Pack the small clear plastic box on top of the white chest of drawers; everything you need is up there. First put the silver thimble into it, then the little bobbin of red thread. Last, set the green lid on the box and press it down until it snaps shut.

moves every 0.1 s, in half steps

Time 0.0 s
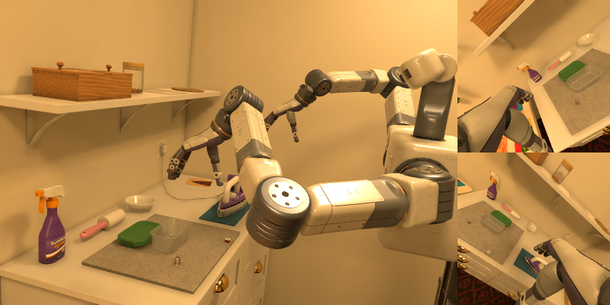C512 R547552601500600500404500529096t515488623i521606624m504606625r487607622l472604602e648499625 L485567499500600500596500471096t515512623i521394624m504394625r487393622l472396602e526557420

hold
B500497495
B500491483
B500482466
B500474451
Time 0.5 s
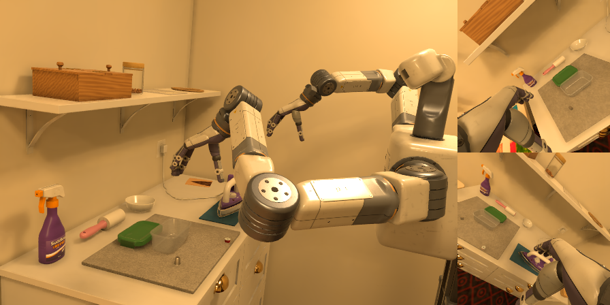C512 R555552611500600501407500536096t515488623i521606624m504606625r487607622l472604602e656499628 L487567513500600501593500464096t515512623i521394624m504394625r487393622l472396602e524557429

B502468440
B504464433
B505463430
B506465433
B507470441
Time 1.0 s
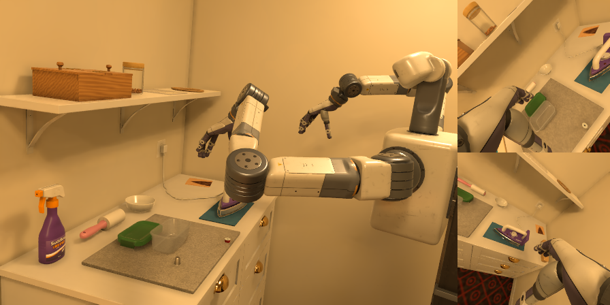C512 R587553645500600500417500556096t515488623i521606624m504606625r487607622l472604602e690499638 L498567565500600500583500445096t515512623i521394624m504394625r487393622l472396602e514557477

B507477453
B505485468
B503493485
hold
hold
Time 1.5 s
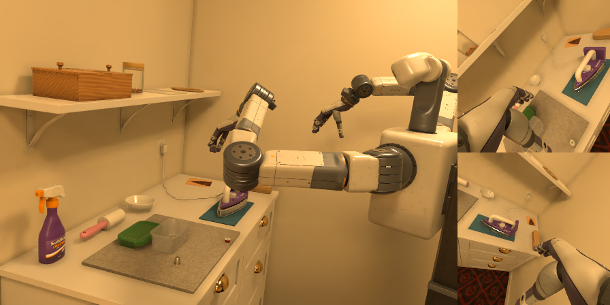C512 R602552657500600500423500564096t515488623i521606624m504606625r487607622l472604602e704499640 L505567587500600500577500436096t515512623i521394624m504394625r487393622l472396602e513557498

hold
hold
hold
hold
hold
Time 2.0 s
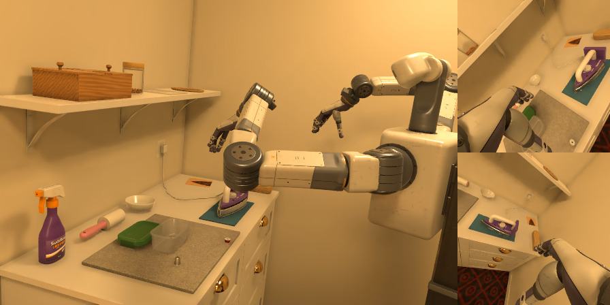C512 R602552657500600500423500564096t515488623i521606624m504606625r487607622l472604602e704499640 L506567587500600500577500436096t515512623i521394624m504394625r487393622l472396602e513557497

hold
hold
hold
L490518484500496500500t500497501i500503501m500504500r500504500l500502501
L477536462500490500500t500489501i500512501m500512500r500512500l500509505
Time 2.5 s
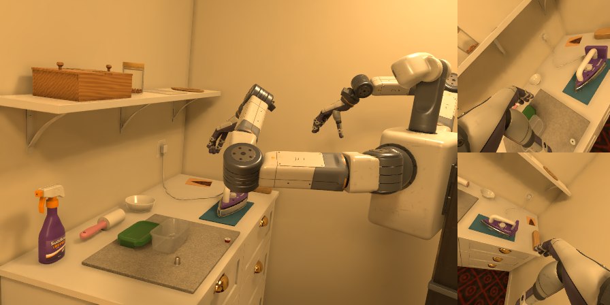C512 R602552657500600500423500564096t515488623i521606624m504606625r487607622l472604602e704499640 L505568586500600500578500437096t515512623i521395624m504394625r488394622l472396602e513558496

L464556440500484500500t500488501m500512500r500512500l500508504
L460564429500482500500t500487500i500512500m500512500r500512500l500507503
L457568426500480500500t500489500i500511500m500512500r500512500l501511503
L457568428500480500500t500488500i500512500m500512500r500512500l500513502
L457570428500480500500t500486500i500511500m500512500r500512500l500512500
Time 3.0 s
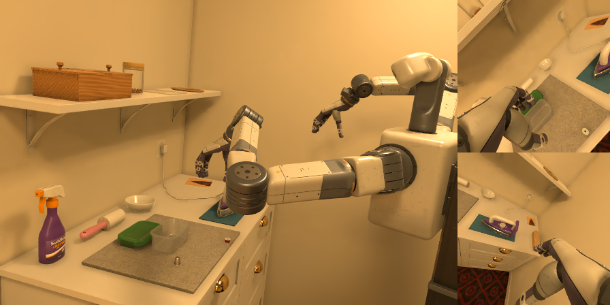C512 R602552657500600500423500564096t515488623i521606624m504606625r487607622l472604602e704499640 L494585567500600500587500451059t515491625i521417626m504416625r488416622l473417611e516565478

L459570427500480500500t500488500i500511500m500511500r500511500
L457570426500480500500t500497500i500502500m500501500r500506500
L457570426500480500500t501487498i500507499m500504499r500504500l500502500e527502430
L457570428500480500500t500499500i500503500m500501500e527496437
L457570428500480500500t501488498i500509499m500506499
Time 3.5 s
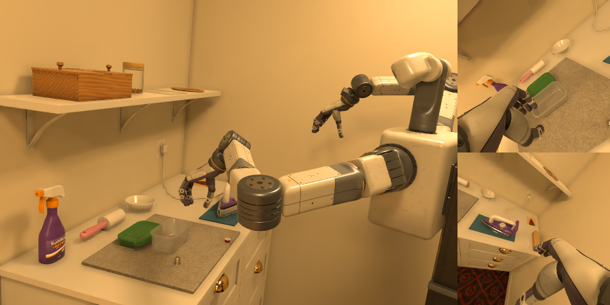C512 R602552657500600500423500564096t515488623i521606624m504606625r487607622l472604602e704499640 L485601551500600500594500465037t516477624i521426625m504424625r488425622l473423609e522566460

L459574427500480500500t499504500i500499500m500502500
L460576431500480500500t499503500i500498500
L464582438498480500500t499506501
L470584449498480500500
L480578467500484500500
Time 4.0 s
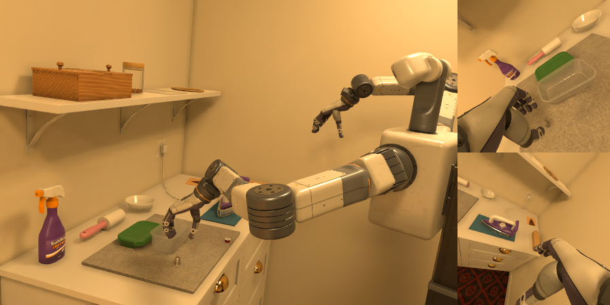C512 R602552657500600500423500564096t515488623i521606624m504606625r487607622l472604602e704499640 L475621535500600500598499482040t515481624i521426625m504426625r488425622l473423609e527567451

L490564482500488502500
L496540493500494502500
L500520498
L500506500500498500500
L500502502
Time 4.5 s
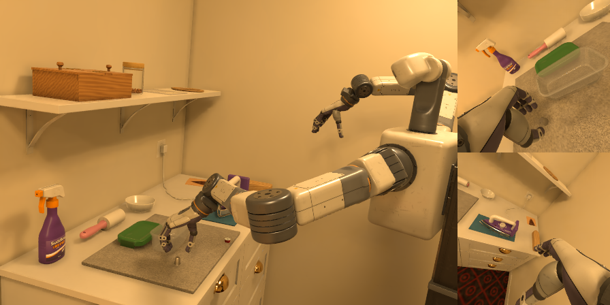C512 R602552657500600500423500564096t515488623i521606624m504606625r487607622l472604602e704499640 L474630532500600500599500488040t515481624i521426625m504426625r488425622l473423609e528570451

hold
hold
hold
L500518500t500497500i500501500r500504500l500503500
L500538498t501493499i500503500m500501500r500506500l500505500
L500550498t500495500i500505500m500504500l500505500
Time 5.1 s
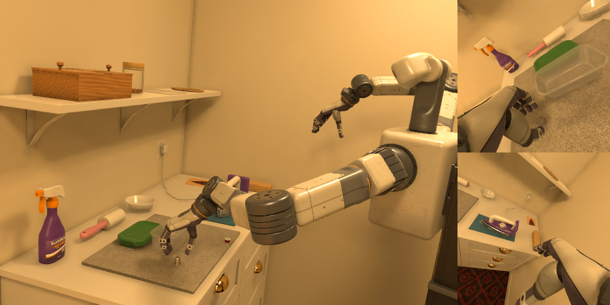C512 R602552657500600500423500564096t515488623i521606624m504606625r487607622l472604602e704499640 L474634532500600500599500488037t515478624i521427625m504426625r488428622l473426609e528571452

L498542498t500496500r500505500l500505500
L500526500i500505500m500504500r500505500l500505500
Lt500497500i500505500m500504500r500505500l500505500
Lt500497500m500504500r500505500l500505500
L500500500t500496500i500505500m500504500r500505500l500505500
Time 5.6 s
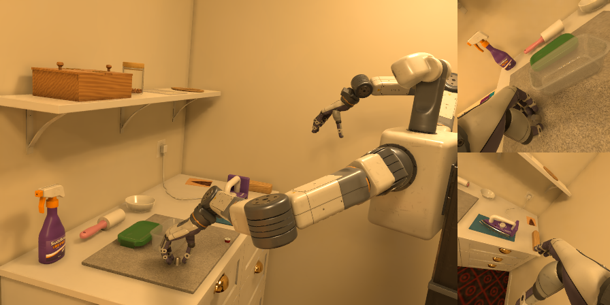C512 R602552657500600500423500564096t515488623i521606624m504606625r487607622l472604602e704499640 L474639532500600500599500488026t515474624i521434625m504432625r488435622l473433609e528573452

Lt500496500i500505500m500504500r500505500l500505500
Lt500496500i500505500m500504500r500505500l500505500
Lt500496500i500505500m500504500r500505500l500505500
Lt500496500i500505500m500504500r500505500l500505500
Lt500496500i500505500m500504500r500505500l500505500
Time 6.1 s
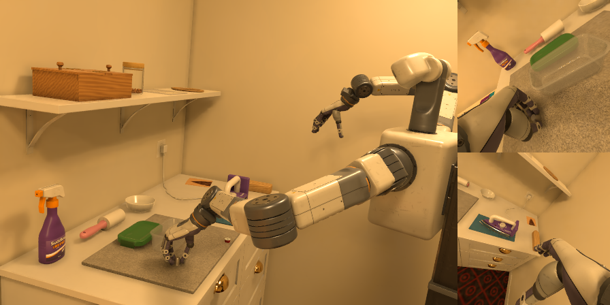C512 R602552657500600500423500564096t515488623i521606624m504606625r487607622l472604602e704499640 L474639532500600500599500488013t515468624i521441626m504438625r488444622l472441609e528573452

Lt500501500i500500499m500504501r500505500l500505500
Lm500504501l500504500
L500490500500504500500m500505500
L500470500500508500500t500493499i500504500m500500499r500499500l500499500
L500458500500518500500t500487497i500506499m500500498
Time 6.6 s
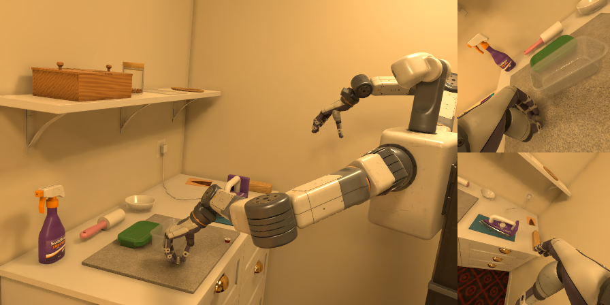C512 R602552657500600500423500564096t515488623i521606624m504606625r487607622l472604602e704499640 L474637532500600500599500486012t515469625i521442625m504443626r488448622l472447609e528572452

L500460500500528500500t500490498i500505500m500499499l500499500
L500468500500536500500i500505499m500502499
L500470500500538500500t501493498i499506498m500504498
L498472500500538500500t501492497
L498472500500538500500t502490497i499507497m500505498r500501500l500501500
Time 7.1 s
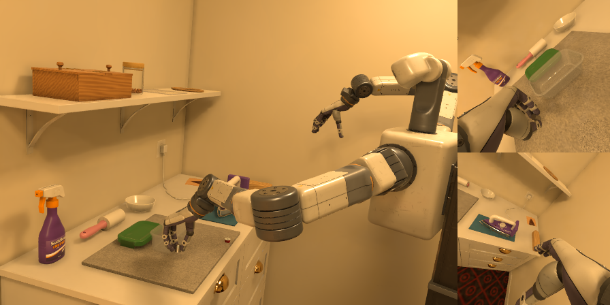C512 R602552657500600500423500564096t515488623i521606624m504606625r487607622l472604602e704499640 L474628532500600500591500458010t515466624i521443626m504441625r488447622l472446609e530566447

L498472502502540500500i500507498
L499472504502540500500
L498474509500540500500t501489497
L497474513500538500500
L496478517500538500500i499505498e494496508
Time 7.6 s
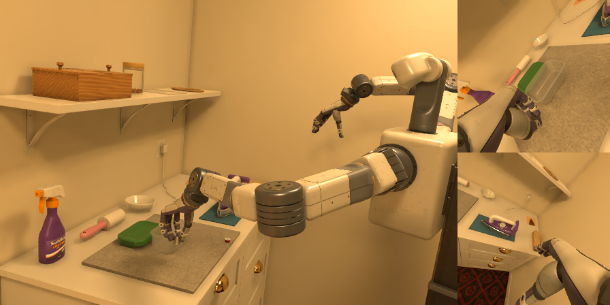C512 R602552657500600500423500564096t515488623i521606624m504606625r487607622l472604602e704499640 L473622534500600500572500430005t516464624i521447624m503440626r488448622l472446609e531564445

L494480520500540500500i499502499m501507497e489498515
L493486522500540500500t500494498i499502499m500501500r500501500e486502520
L493490524500540500500t501493498i500504499m500500501
L494492526500538500500t499501502i500501501m500501502l500501500
L494494528500538500500i500502501m500502501
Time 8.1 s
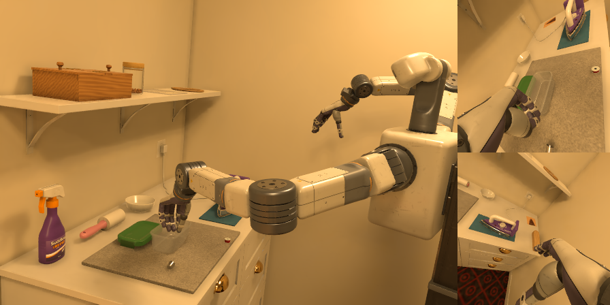C512 R602552657500600500423500564096t515488623i521606624m504606625r487607622l472604602e704499640 L472618539500600500545500411000t515458623i521447625m504445625r488449622l472447609e528565450

L492496526500538500500t500500502m500504501
L492500526500540500500t501500500i500501500m500500501
L492500526500540500500t501494498i500504498m500502499
L492500528500540500500t501488496i500508497m500503498
L492500528500538500500t501486495i499509497m500504498
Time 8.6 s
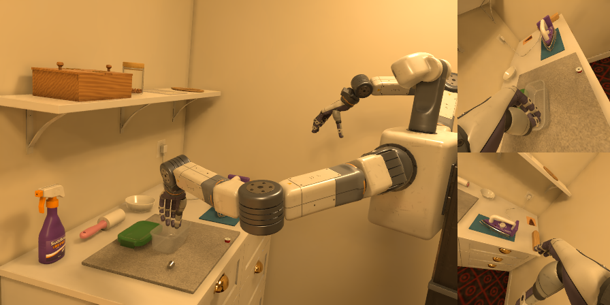C512 R602552657500600500423500564096t515488623i521606624m504606625r487607622l472604602e704499640 L470618546500600500513500401000t515458624i521449625m504449625r488449622l472447609e523569460

L494502528500538502500t501495499i500504499m500501500
L494502526500538502500t501498499
L492502526500540500500t501498499i500503499
L492506528500536500500
L492512528498530500500
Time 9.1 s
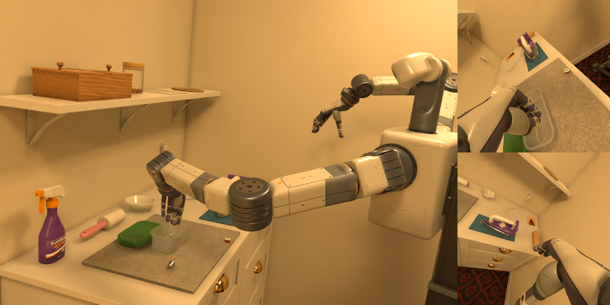C512 R602552657500600500423500564096t515488623i521606624m504606625r487607622l472604602e704499640 L468618553500600500479500402000t515458624i521448626m504450625r488449622l472447609e518572475

L495514522498518500500
L496512511500508500500
hold
hold
L500500500
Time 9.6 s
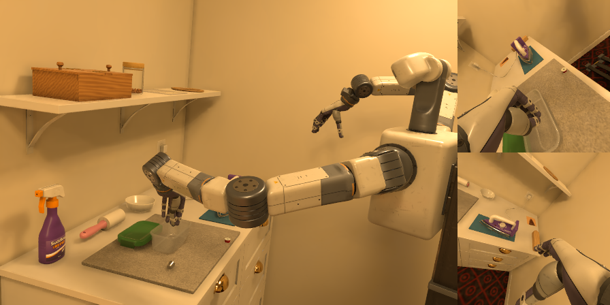C512 R602552657500600500423500564096t515488623i521606624m504606625r487607622l472604602e704499640 L467621556500600500471500404000t515458624i521448626m504450625r488449622l472447609e517574480

hold
hold
L501500487500484500500t500499499i500501499m500498500r500498500l500498500
L502500473500470500500t500509501i500491501m500489501r499489501l498490501
L504500462500460500500t500519501i501481501m500484502r500484500l499484501e517488429
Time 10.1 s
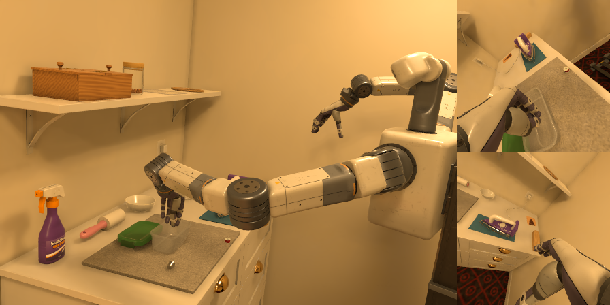C512 R602552657500600500423500564096t515488623i521606624m504606625r487607622l472604602e704499640 L467621554500600500481500402000t515460624i521447626m504447625r487446622l472445609e518573475

L504500464500460500500t500521501i500480500m500482500r500482500l500482500
L502500465500460500500i499485499r501489499
L503500467500460500500i499493499m500491499r500491499l501491499
L503500467500458500500
L503500467500458500500l501497500
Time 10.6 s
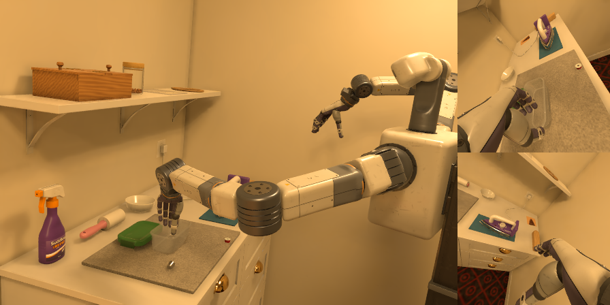C512 R602552657500600500423500564096t515488623i521606624m504606625r487607622l472604602e704499640 L468621545500600500516500401039t515480625i521426625m504427625r488426621l472425609e523570460

L502498465500460500500
L502500465500460500500
L503500467500460500500
L503502467500460500500
L503502467500460500500
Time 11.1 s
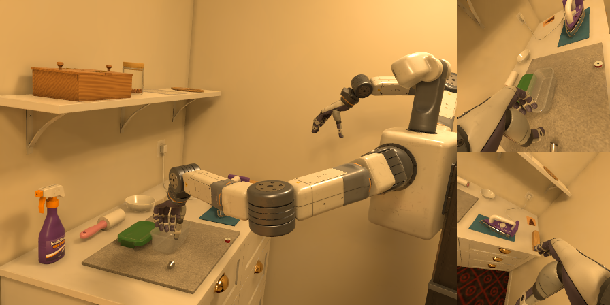C512 R602552657500600500423500564096t515488623i521606624m504606625r487607622l472604602e704499640 L468621536500600500548500413040t514481625i521426625m504426625r487425621l473423609e528565450

L503504467500460500500
L503506467500458500500
L503510469500458500500
L504514470502460500500
L502518473500460500500
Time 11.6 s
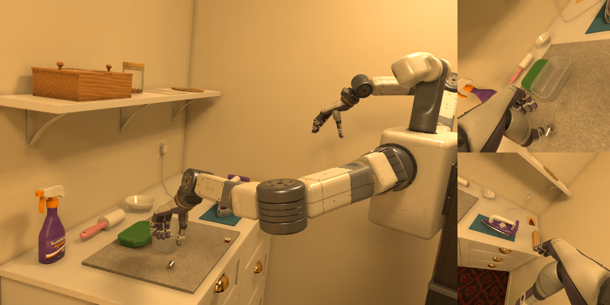C512 R602552657500600500423500564096t515488623i521606624m504606625r487607622l472604602e704499640 L469622528500600500576500435040t514481625i521426625m504426625r487425621l473423609e532562444

L503524477500460498500
L502526481500458500500
L501530487500458500500
L500530492500462500500
L500524498500476500500
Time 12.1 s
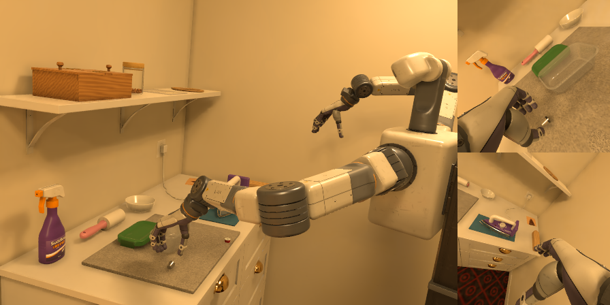C512 R602552657500600500423500564096t515488623i521606624m504606625r487607622l472604602e704499640 L470628524500600500592500461040t514481625i521426625m504426625r487425621l473423609e532563444

L500516500500490500500
hold
hold
hold
L500520500500498500500t501496500i500501500r500503500l500503500
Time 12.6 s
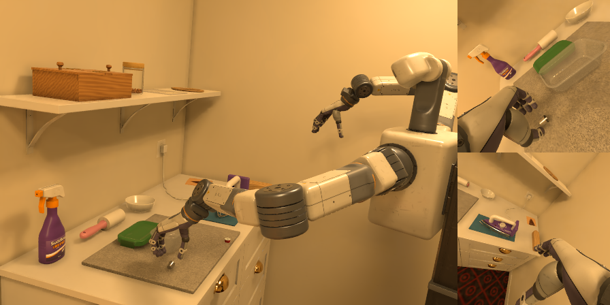C512 R602552657500600500423500564096t515488623i521606624m504606625r487607622l472604602e704499640 L470631524500600500595500468040t514481625i521426625m504426625r487425621l473423609e532564444

L500538500500496500500t501492499i500504500m500501500r500506500l500506500
L502548500t500494500i500505500m500505500r500504500l500504500
L500540502500498500500t500495500i500505500r500504500l500504500
L500524500t500497500i500505500m500505500r500504500l500505500
L500508500t500496500i500505500m500505500
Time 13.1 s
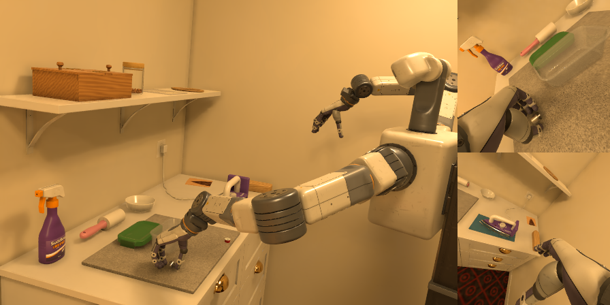C512 R602552657500600500423500564096t515488623i521606624m504606625r487607622l472604602e704499640 L470640524500600500596500471026t515473624i521433626m504431625r487432621l472431609e531568446

Lt500496500i500505500m500505500r500504500l500505500
Lt500496500i500506500m500505500r500504500l500505500
Lt500496500i500506500m500505500r500504500l500506500
Lt500495500i500506500m500505500r500504500l500506500
L500502500t500499500i500502500m500505500r500504500l500506500
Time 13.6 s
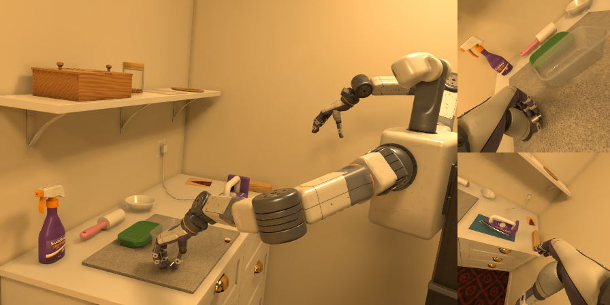C512 R602552657500600500423500564096t515488623i521606624m504606625r487607622l472604602e704499640 L470640524500600500596500471015t515469625i521439626m504439625r487438621l472440610e531568446

Li500501499m500505500r500504500l500506500
Lt500500499m500502500r500504500l500506500
Lt500492498i500506498m500500499r500506500l500502500
Lt501487497i500508498m500501499
L500492500500508500500t501484496i500509498m500502499
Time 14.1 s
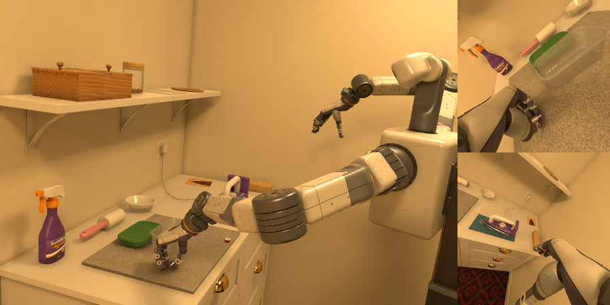C512 R602552657500600500423500564096t515488623i521606624m504606625r487607622l472604602e704499640 L470640524500600500595500470013t515468624i521440626m504440625r487446621l472445610e531568446

L498478502500524500500m500503499
L497464505500536500500i499510497m501504498
L499460506500540500500t502487496
L500460508500540500500
L499462513500542500500
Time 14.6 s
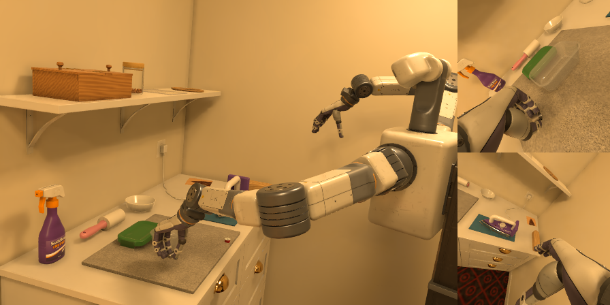C512 R602552657500600500423500564096t515488623i521606624m504606625r487607622l472604602e704499640 L470631525500600500582500443012t515467624i521440626m504440625r487446621l472444610e532564443

L498466519500542500500
L497470523500542500500
L496472528500542500500e487496515
L496474530500540500500e482500522
L497478531500540500500
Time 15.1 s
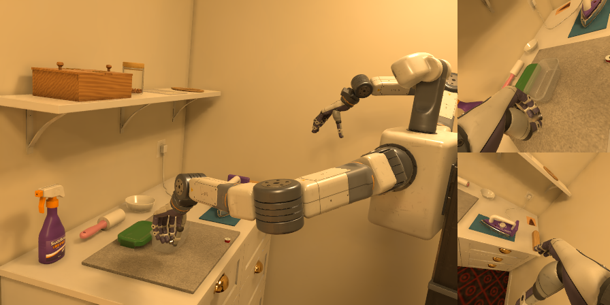C512 R602552657500600500423500564096t515488623i521606624m504606625r487607622l472604602e704499640 L469624532500600500557500418012t515467624i521440626m504440625r487446621l472444610e530563446

L498484535500542500500
L496488538502542500500
L496490538500540500500
L496492538500540500500
L497492540500542500500
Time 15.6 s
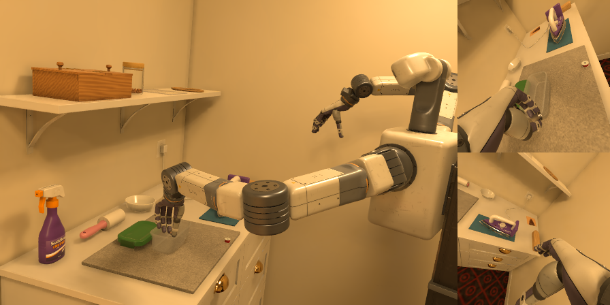C512 R602552657500600500423500564096t515488623i521606624m504606625r487607622l472604602e704499640 L468621541500600500525500403012t515467624i521440626m504440625r487446621l472444610e525567455

L497494540500542500500
L497494540500542500500
L496496538500540500500
L496496538500540502500
L496496538500540502500
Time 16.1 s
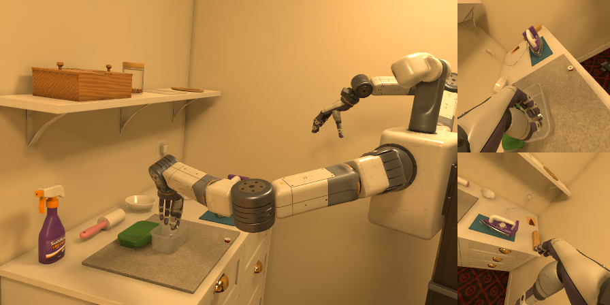C512 R602552657500600500423500564096t515488623i521606624m504606625r487607622l472604602e704499640 L467620551500600500490500401012t515467624i521440626m504440625r487446621l472444610e520571469

L496500538500542500500t503488496
L497502531500534500500
L500506516
L501506504498504500500
hold
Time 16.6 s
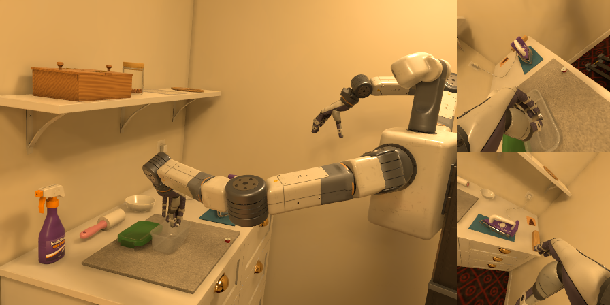C512 R602552657500600500423500564096t515488623i521606624m504606625r487607622l472604602e704499640 L467621556500600500471500404012t516467624i521440626m504440625r487446621l472444610e517573480

L500502498
hold
hold
L498514498
L498530498
